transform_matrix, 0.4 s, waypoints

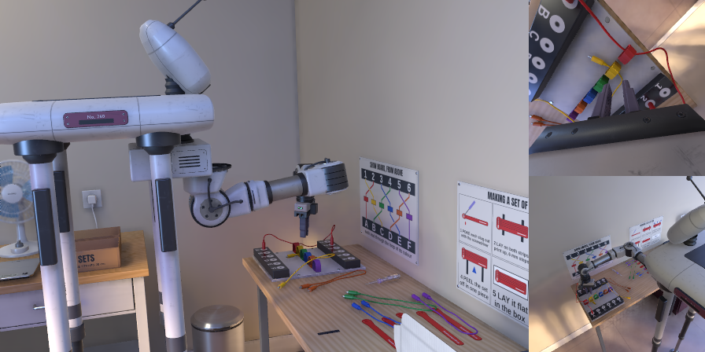R 633 380 94, -5 4 -100, 58 82 0, 20. Base. Camera 43 -1409 608, 24 96 -16, 97 -25 -5
matrix: -0.816 0.576 -0.049 0.633 0.575 0.817 0.038 0.380 0.062 0.003 -0.998 0.094; gripper: 0.020
base: 0.000 0.000 0.000

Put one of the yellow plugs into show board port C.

matrix: -0.119 0.993 0.001 0.612 0.989 0.119 -0.088 0.380 -0.088 -0.010 -0.996 0.100
